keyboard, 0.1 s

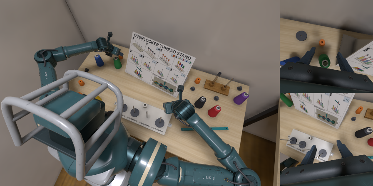R 127 752 299, -8 87 49, 99 0 15, 67. L -203 839 727, 22 87 44, 89 0 -46, 71. Base. Camera 963, -5 90 44, 100 5 0

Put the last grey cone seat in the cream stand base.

R> d12 r11 w4 e6 L> a13 f10 w18
